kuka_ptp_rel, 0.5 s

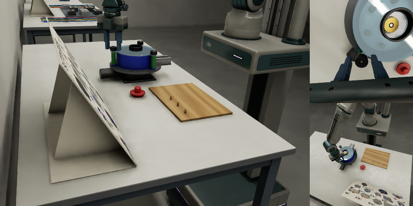R joints -5 45 -28 98 28 44 -81, 574 -135 134, -1 0 -100, -70 71 1, 41. Torso joints 613. Base. Camera 897 981 431, -38 -82 -42, -92 40 4

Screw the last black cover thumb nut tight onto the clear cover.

PTP_REL {A1 3.05, A2 -1.01, A3 4.56, A4 -0.02, A5 -4.92, A6 -1.28, A7 -14.26}
GRIP(4.8)
